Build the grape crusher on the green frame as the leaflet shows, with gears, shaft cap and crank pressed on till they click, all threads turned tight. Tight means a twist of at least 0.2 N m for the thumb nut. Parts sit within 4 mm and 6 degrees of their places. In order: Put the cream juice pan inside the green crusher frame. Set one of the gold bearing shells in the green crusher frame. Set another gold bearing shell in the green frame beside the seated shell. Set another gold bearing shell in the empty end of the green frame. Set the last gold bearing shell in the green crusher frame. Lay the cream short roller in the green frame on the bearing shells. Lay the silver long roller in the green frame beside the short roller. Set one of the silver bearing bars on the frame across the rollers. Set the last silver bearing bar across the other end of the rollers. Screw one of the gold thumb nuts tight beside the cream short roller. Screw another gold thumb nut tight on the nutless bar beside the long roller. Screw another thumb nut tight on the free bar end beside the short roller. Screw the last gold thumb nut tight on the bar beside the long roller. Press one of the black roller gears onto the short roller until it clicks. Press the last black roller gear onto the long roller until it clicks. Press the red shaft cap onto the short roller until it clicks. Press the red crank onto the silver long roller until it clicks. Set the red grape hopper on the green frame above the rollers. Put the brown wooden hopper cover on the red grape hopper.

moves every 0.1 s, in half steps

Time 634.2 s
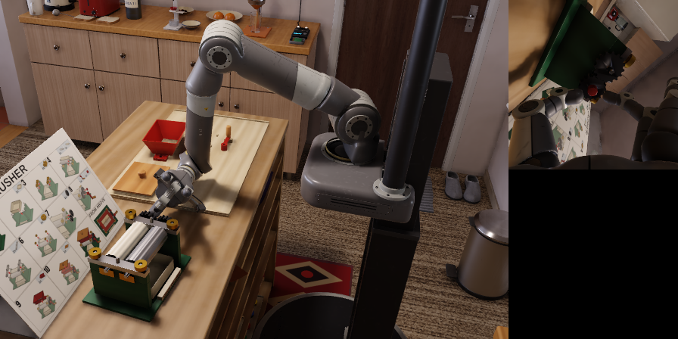C532 R442696501470499405553417484031t500472658i530624658m500526660r470622659e482602546

R505500515r500504496
R507500520
R508500518
R505500512
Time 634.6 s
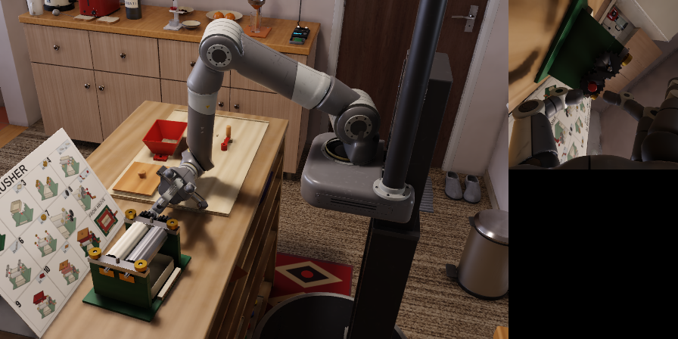C532 R443696504470499405553417484031t500472658i530624657m500526660r470622659e482602549

hold
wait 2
Rt500498503m500502503
Rt500486513m500516513
Rt500463521m500539520
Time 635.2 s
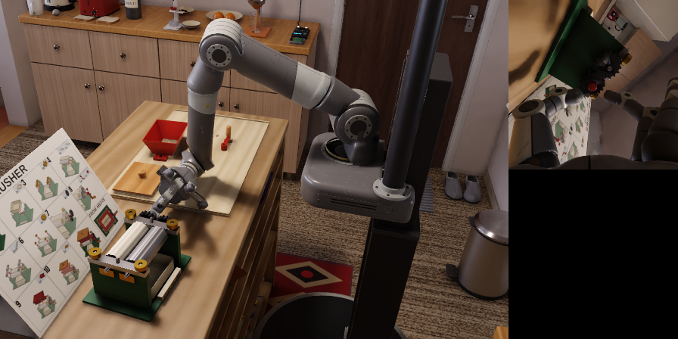C532 R443696505470499405553417484039t500468662i530624657m500531665r470622659e482602549

Rt500448516m500549515
Rt500451505m500542505
Rm500528498
Rt500484497
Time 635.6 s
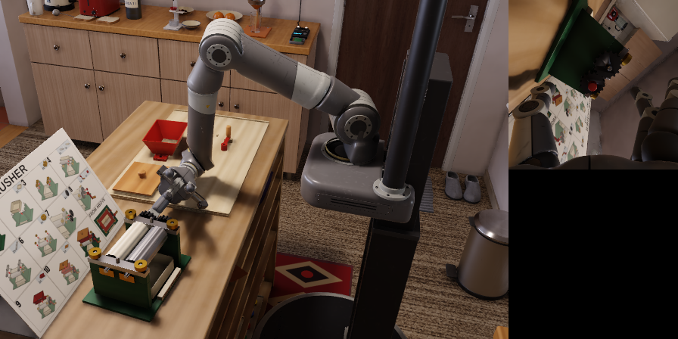C532 R443696505470499405553417484140t500418678i530624657m500581680r470622659e482602549

hold
hold
R505492515508500514500t500508500m500492500r500503497
R510482529520500528500t500512500m500488500
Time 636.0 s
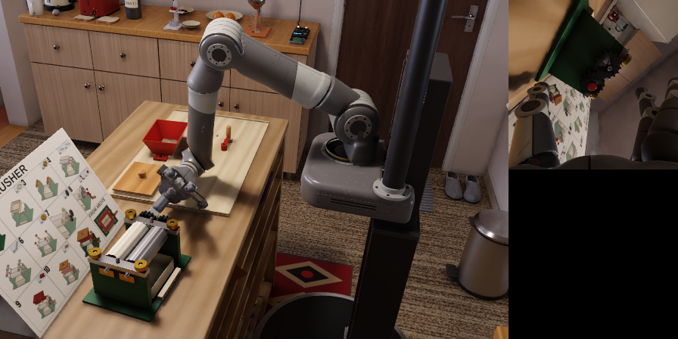C532 R443695506470500405557420482152t500410677i530624657m500588679r470622660e483601550

R513476540528498540500t500510499m500489499
R516474544533496547500t500509499m500490499r500503497
R515478546535494551500t500507499m500489499
R516478544537490552500t500507500m500488500e535454507
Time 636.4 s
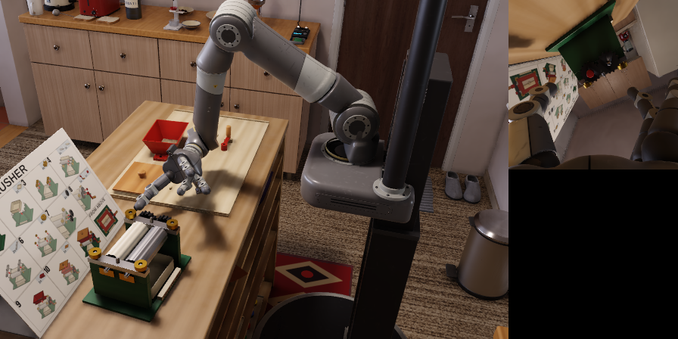C532 R446690515470512405581451468126t500423676i530624657m500572678r470621661e490590554

R515480541536488549500t500506500m500488500
R513482538534488548500t500507500m500487501
R512484539534486548500t500508499m500488500
R512484539534484548500t500508499m500488500
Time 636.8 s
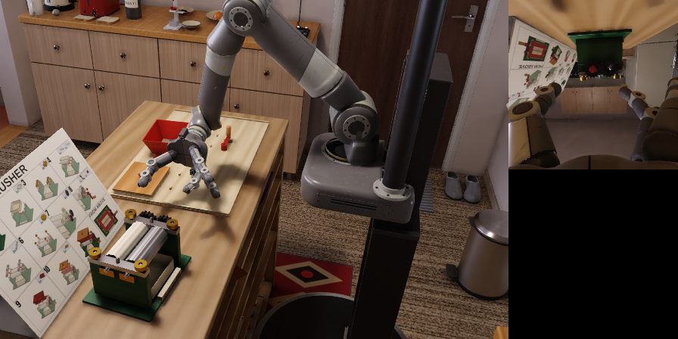C532 R449687525471525408595495469103t500431676i530624657m500557678r470621661e498580556

R513486538534482548500t500508500m500488500
R512488535534480548500t500509500m500488500
R512488535533476547500t500510500m500488500
R512488535534476545500t500510500m500488500
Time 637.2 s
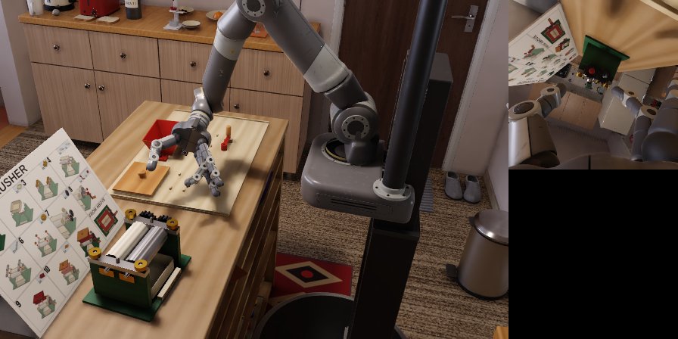C532 R452684533473538411592538488079t500440676i530624657m500543678r470620661e506573558

R512488535534474545500t500510500m500488500
R511488532532472544500t500509500m500488500
R510490534532472544500t500512500m500495500
R510490534533470543500t500512500m500495500
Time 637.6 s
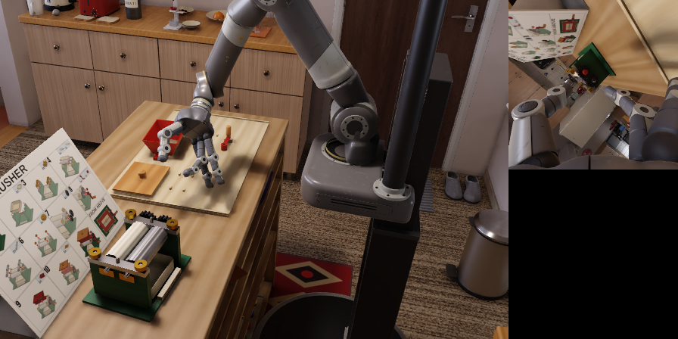C532 R454682541475550417572567519055t500451676i530624657m500530678r470620661e514567559

R511490532531468542500t500512500
R509492531531466542500t500512500
R509492531530464539500t500512500
R510492529531462537500t500502499m500495498
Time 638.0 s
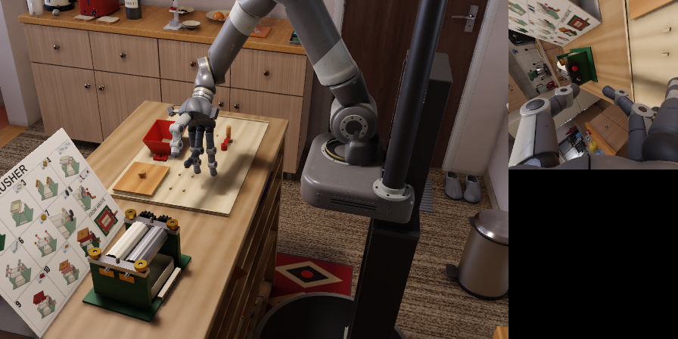C532 R456680548478561424538577551039t500465676i530624657m500527678r470620661e521563560

R510492529530460536500t500507497i500495504m500485495r500501499
R510492529528460535500t500502500i500501500m500498500r500504496
R509494531528458535500t500509498i500497502m500492498r500502498
R510494529528456535500t500500501i500503498m500508502r500505495
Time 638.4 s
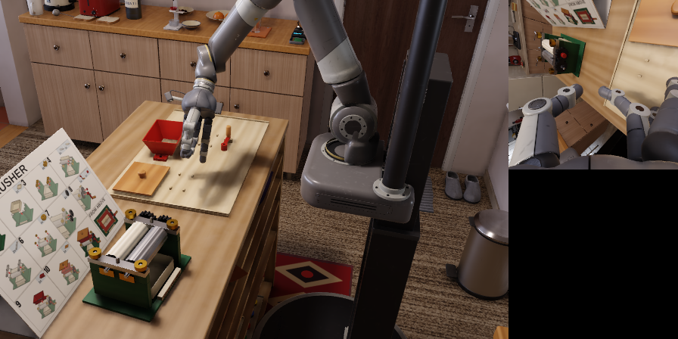C532 R459679555482572433496568573026t500470675i530623658m500519676r470619662e527560560

R510494529527454532500t500501501m500507502r500503497
R510494529528454531500r500503497
R509494531527454530500r500506495
R510494529526452527500
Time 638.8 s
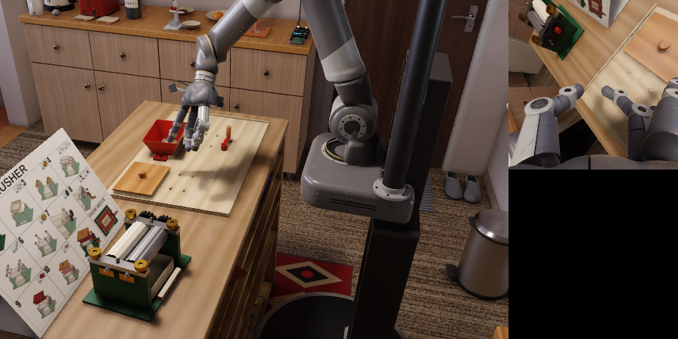C532 R461678562485580442453545576031t500471676i530624657m500526678r470618663e533557560

R510496529527450525500r500508493
R508496526523452523500r500503497
R504496516513470513500
hold
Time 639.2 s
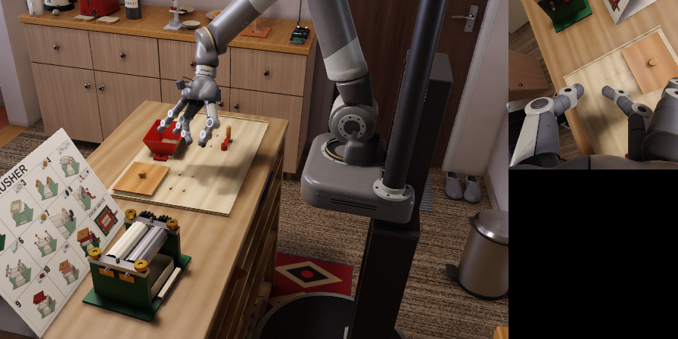C532 R463677568488586451425524561032t500471676i530624658m500526678r470624657e536556559

R500502500500500500500
hold
hold
R505498512511478509500
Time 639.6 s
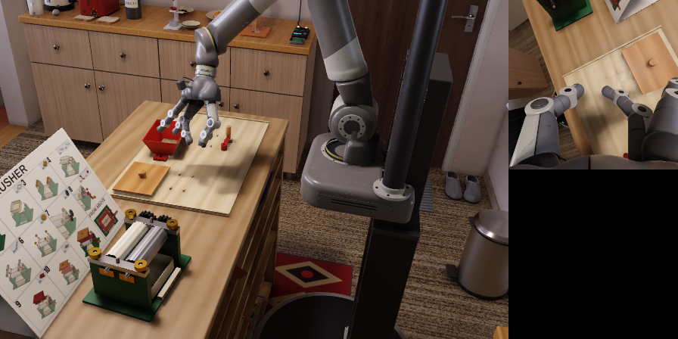C532 R463677568488586451425524561032t500471676i530624658m500526678r470625657e536556559

R508496526519454518500
R510496529523446520500
R510498529524444519500
R510498529523444516500
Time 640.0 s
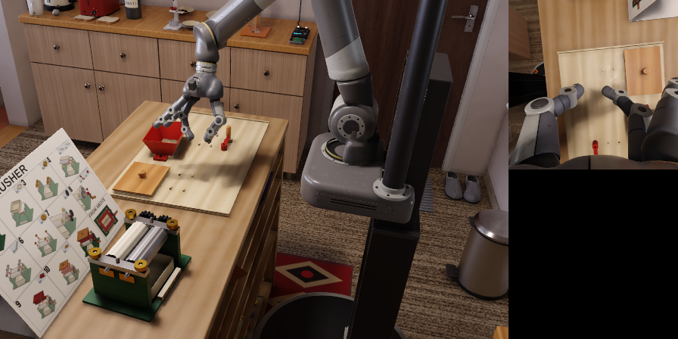C532 R465677574492592462404503529032t500471676i530624658m500526678r470625657e539555559

R510498529521444515500
R509498531521442512500
R509498531520442509500
R510500529520442509500
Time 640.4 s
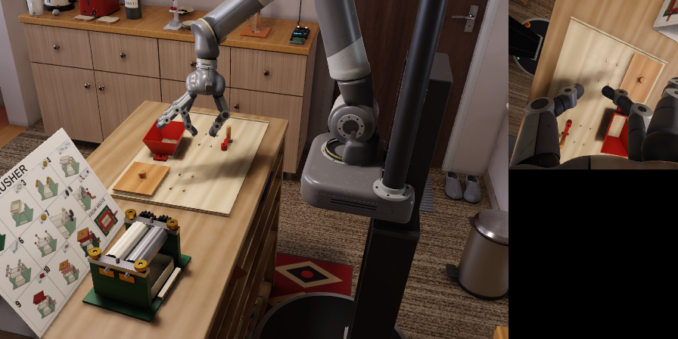C532 R467677582496596474402492484032t500471676i530624658m500526678r470625657e541554559

R510500529519442507500
R510500529518442506500
R509500531519440504500
R511502532518440501500
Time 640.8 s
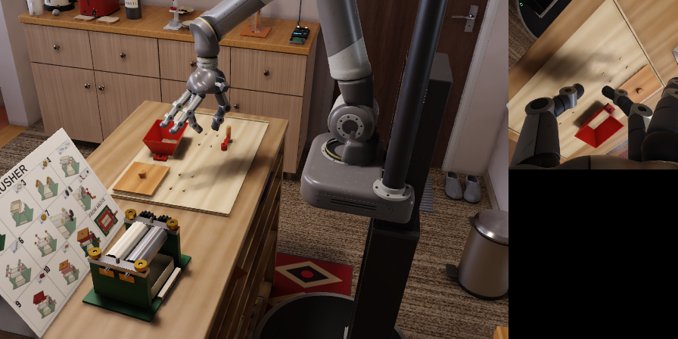C532 R469677588499599485416491446032t500471676i530624658m500526678r470625657e542554559

R511502532516440500500
R509502531515440498500
R509504531515440495500
R509504531515440495500
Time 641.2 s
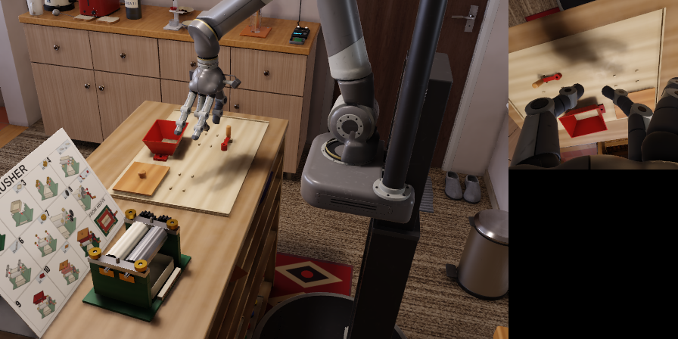C532 R472677596504600499456501410032t500471676i530624658m500526678r470625657e542554559

R511506532514442492500
R513506533513442489500
R512508535513440489500
R512508535512440488500
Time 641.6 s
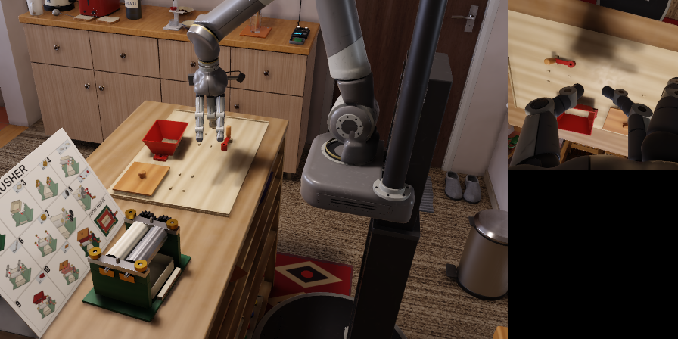C532 R474679604508599513502512401032t500471676i530624658m500526678r470625657e541554559

R512510535511442486500
R512514535511442481500e482504499
R512516535511442481500
R512518535509442480500
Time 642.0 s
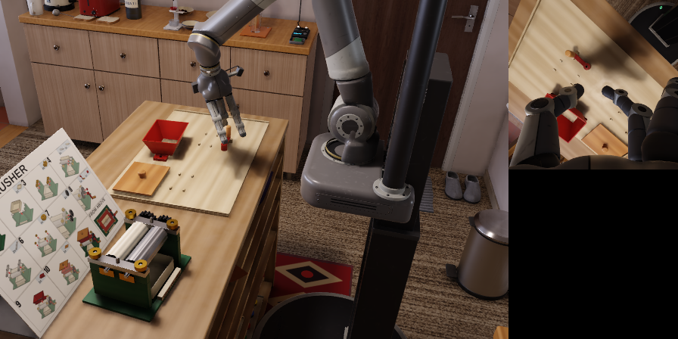C532 R477681611512596524543517411032t500471676i530624658m500526678r470625657e538555560

R514520536509444477500
R512526535508444475500
R509532531508444475500
R509540528507446472500
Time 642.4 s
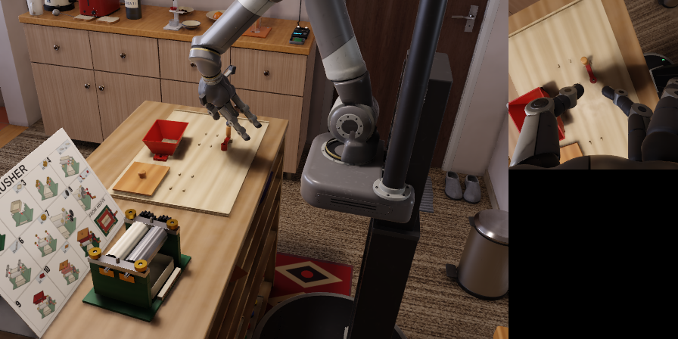C532 R479686620516592536579510440032t500471676i530624658m500526678r470625657e533557562

R507544523507450472500
R504540514506460478500
R502530504504474486500
R503516499502488492500
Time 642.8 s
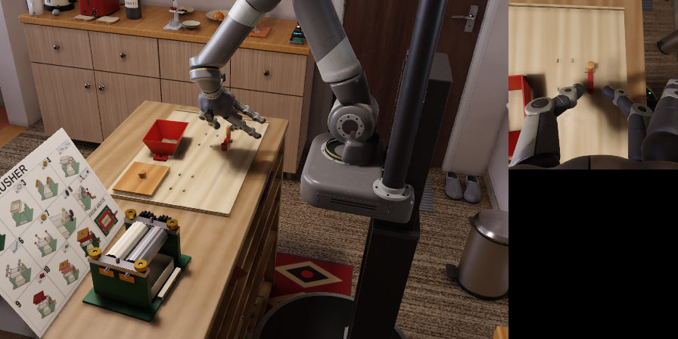C532 R481696624518587546596494473032t500471676i530624658m500526678r470625657e525561563

R500506500501496498500
hold
hold
R500520500
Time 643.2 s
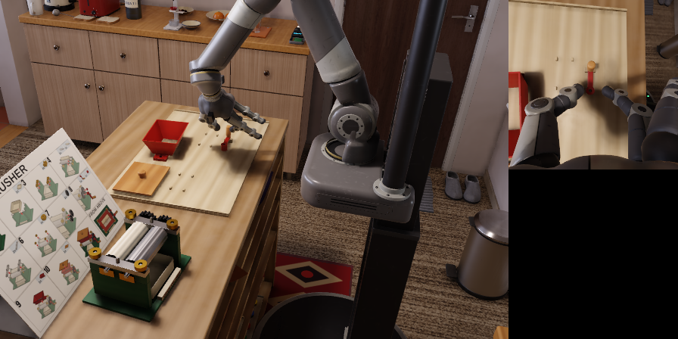C532 R481697624518586547596494474032t500471676i530624658m500526678r470625657e525561563

R500544500
R500554500
R501552498
R501546498500500500500
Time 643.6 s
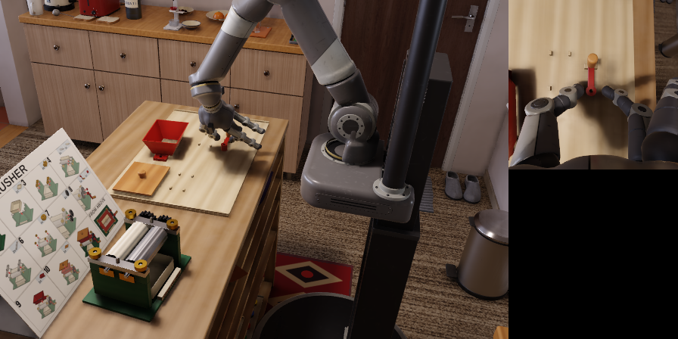C532 R481707624519586547596493474032t500471676i530624658m500526678r470625657e517566565

R500540500
R500524500
R500506500
hold
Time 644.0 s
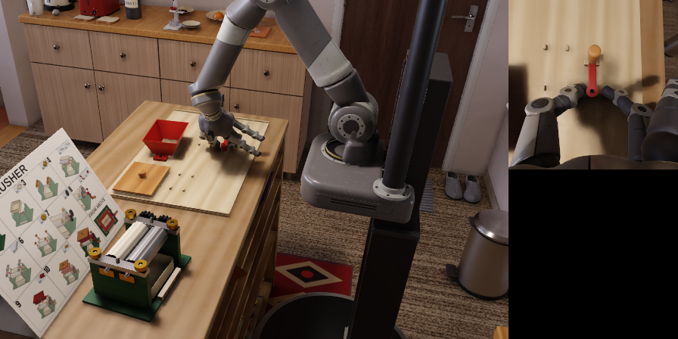C532 R481713624519586547596493474031t500472676i530624658m500526678r470625657e513569565

hold
Rt500504500m500496500
Rm500495500
Rt500505500m500495500
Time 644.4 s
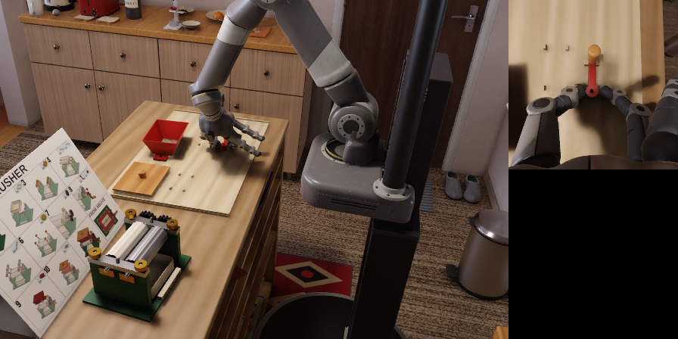C532 R481713624518586547596493474025t500474676i530624658m500522678r470625657e513569565

Rt500505500m500495500
Rm500495500
Rt500505500m500495500
Rt500504498m500492497r500499501
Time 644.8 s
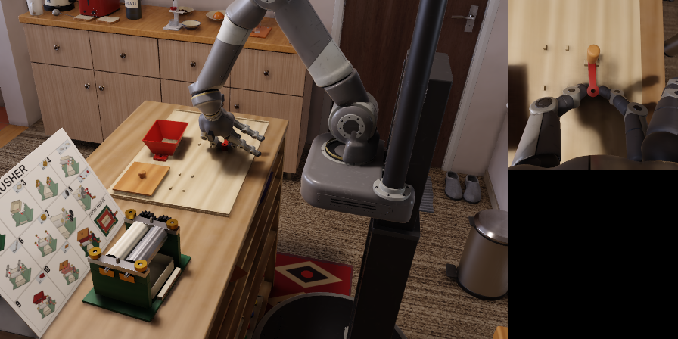C532 R481713624518586547596493474019t500478676i530624658m500519679r470625657e513569565

Rt500514494i500497503m500478490r500494505
Rt500522490i500493506m500466482r500493506
Rt500516493i500490508m500475488r500492506
Rt500510496i500492507m500483493r500492506
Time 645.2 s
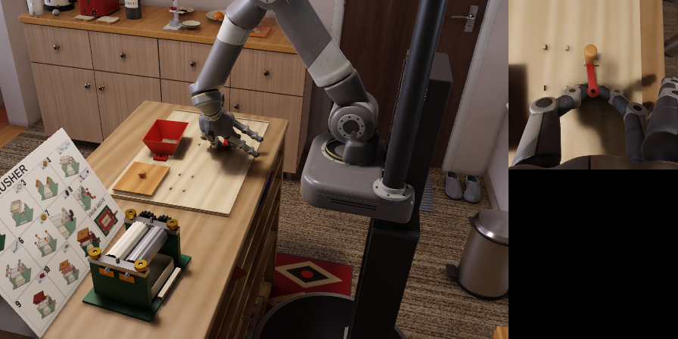C532 R481713624519586547596493474015t500479675i530616664m500518678r470617663e513569566

Rt500509497i500492506r500492506
Ri500492506r500492505
R500496500i500495504r500492505
R500492500r500492505
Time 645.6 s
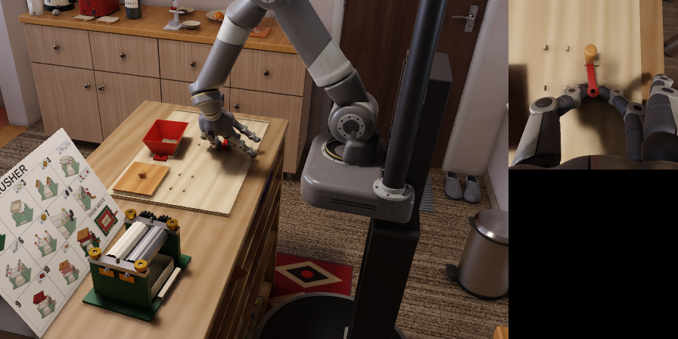C532 R481712624518586547596493474016t500479675i530607671m500518678r470607670e513569565

R500488500r500492505
R500482500r500492505
R500480500
R500482500
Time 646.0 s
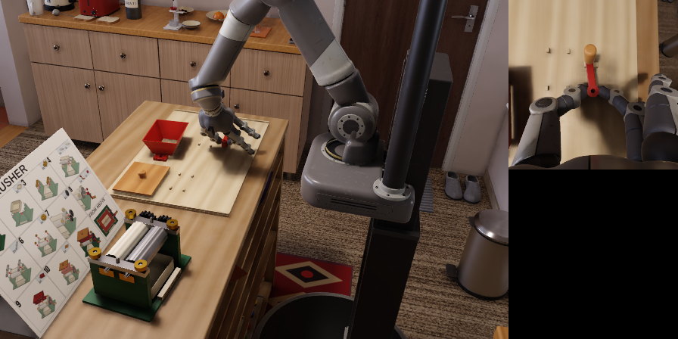C532 R481709624518586547596493474016t500479675i530606671m500518678r470599675e516567565

R500490500t500511496m500481492
Rt500514495m500477490
Rt500517494m500474488
Rt500519492m500470485
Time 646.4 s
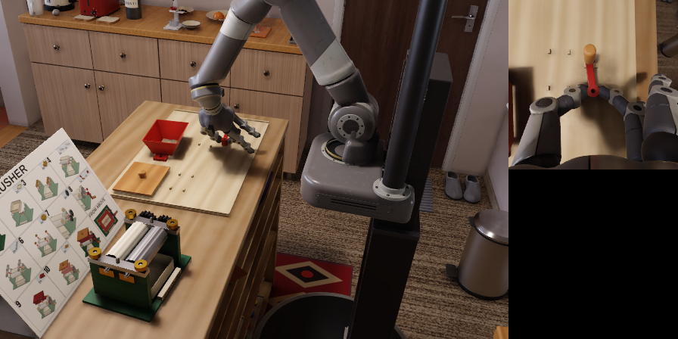C532 R481708624519586547596493474015t500479675i530606671m500518678r470598675e517566565

R500496500500502500500t500522490m500465481
R499480497499512506500t500523489m500463480
R500462493499524513500t500524489m500462479
R501454479499540521500t500523490
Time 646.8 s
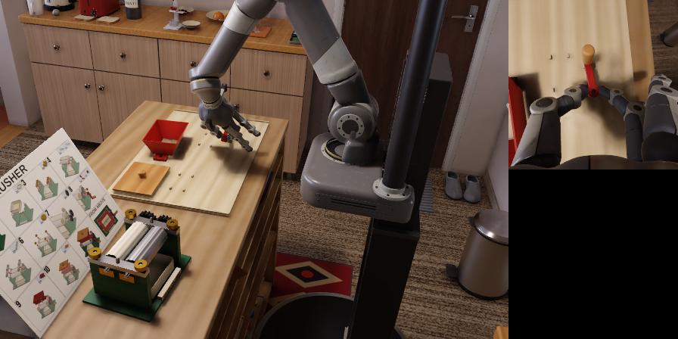C532 R481702623518588544592500461014t500480674i530606671m500518677r470598675e520564565

R498458464498552527500
R496466456496558526500
R496476456496558526500
R494482455497558524500
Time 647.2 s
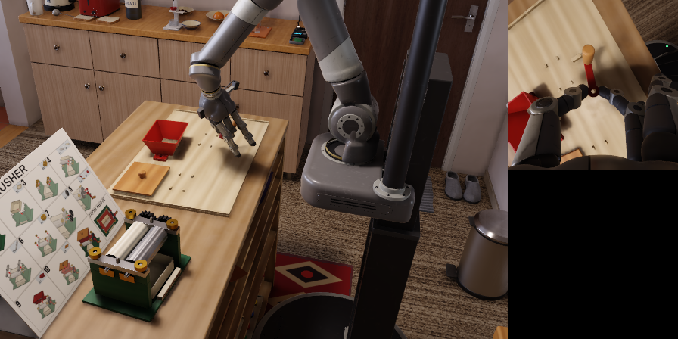C532 R480696613517593534565516426014t500480674i530606671m500518677r470598675e528559562

R494486455496560523500
R493488456495560520500
R495492457494560518500
R494494459494560518500
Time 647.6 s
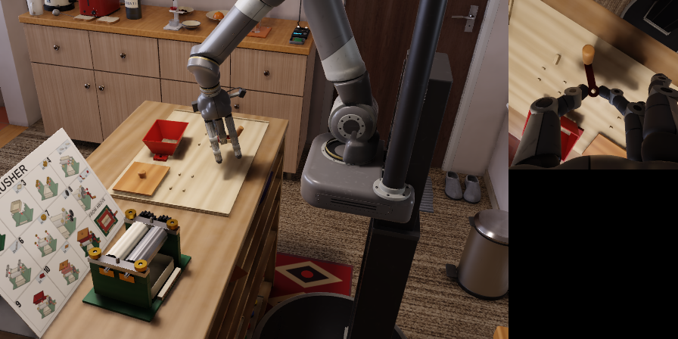C532 R479693604516596524527520406014t500480674i530606671m500518677r470598675e532557559

R496494460494562515500
R495494462493562512500
R492496463493562512500
R494496464494562510500
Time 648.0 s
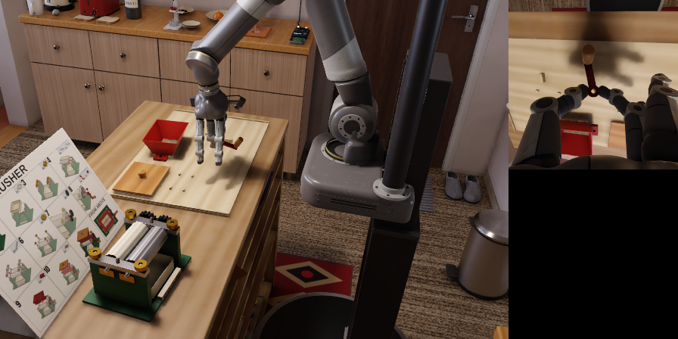C532 R477692594514598511472515405014t500480674i530606671m500518677r470598675e534556558

R496496463495562509500
R494496464493562508500e502498489
R494498464491562507500
R494498464491562504500
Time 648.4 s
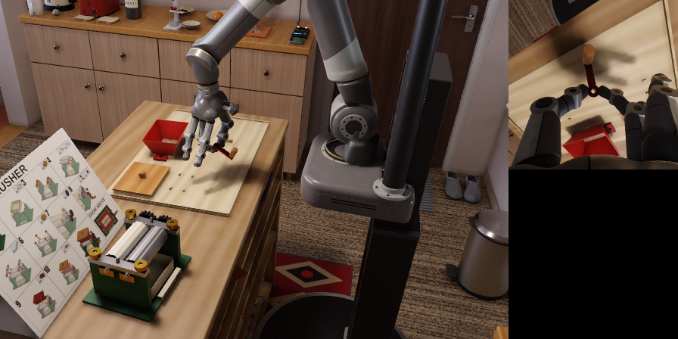C532 R476692586512599502434509425014t500480674i530606671m500518677r470598675e535556556

R494500466492562502500
R493500465491564499500
R493500465490564497500
R493498465490562497500
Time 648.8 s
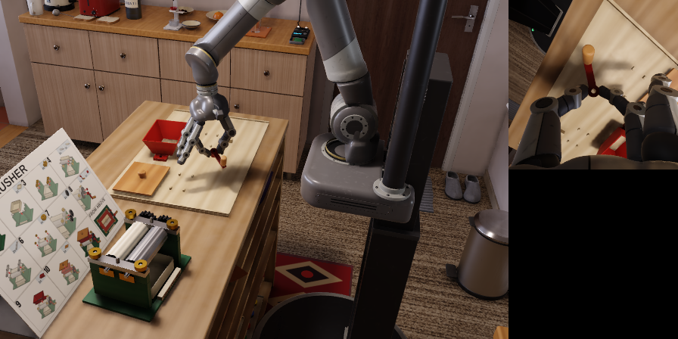C532 R475692577510599489405506471014t500480674i530606671m500518677r470598675e534556556

R494498466491562495500
R494500466491562492500
R493500465489562491500
R492500467489562491500
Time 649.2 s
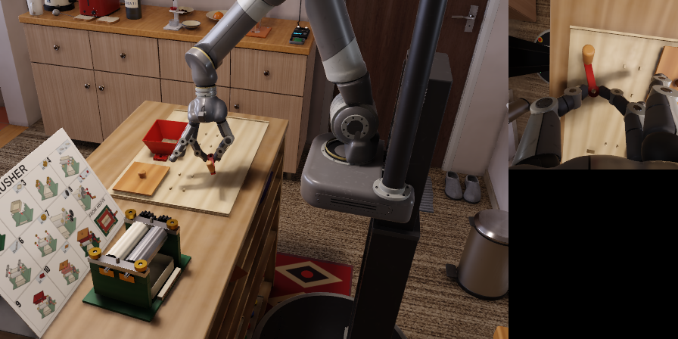C532 R473692569507597478402512518014t500480674i530606671m500518677r470598675e533556555

R494500471490556489500
R497500482492534493500
hold
hold
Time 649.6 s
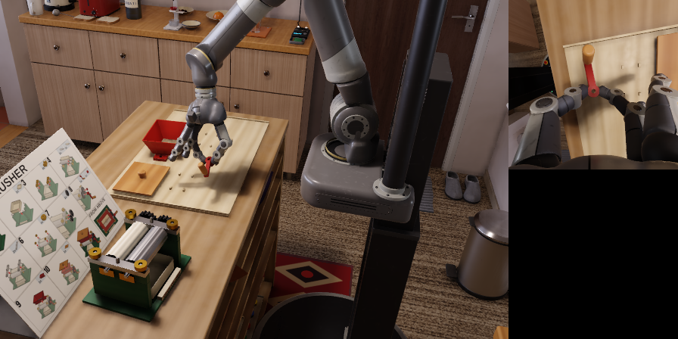C532 R472692566506596472409517538014t500480674i530606671m500518677r470598675e532557555

hold
hold
R498500485494526494500
R494500471489552487500
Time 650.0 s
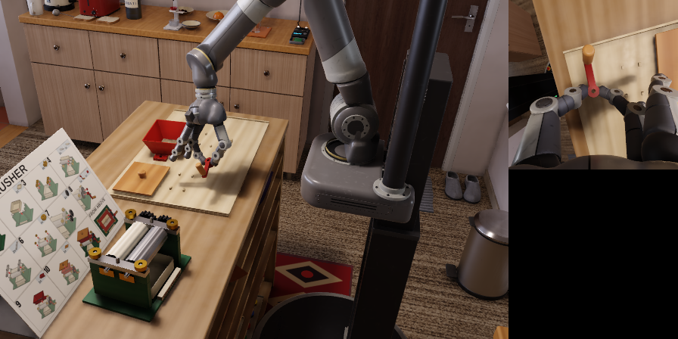C532 R472692563505595469416521550014t500480674i530606671m500518677r470598675e532557555

R493502465488560481500
R490502466488560481500
R492500467488558481500
R493500465487558478500
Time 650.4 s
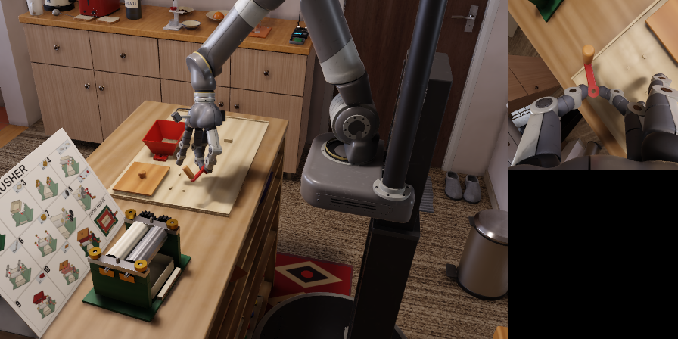C532 R470692555503591459451537579014t500480674i530606671m500518677r470598675e530558554

R493502465486558476500
R490502466485558475500e481508489
R491502464485556475500
R491502464486554473500
